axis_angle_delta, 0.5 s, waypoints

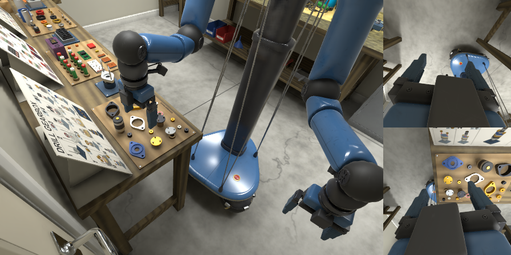R 544 -138 1005, 0 0 -100, 0 -100 0, 94. L 477 403 925, 0 0 -100, 0 -100 0, 94. Base. Camera 832 242 1484, -56 -36 -75, -61 79 7

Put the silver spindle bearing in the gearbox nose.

right position: -17.2 -3.4 -1.9; rotation: 0.03 -0.66 0.75 8.7
left position: 0.0 0.0 -0.1; rotation: -0.68 0.73 0.04 0.1
base: 0.0 0.0 0.0
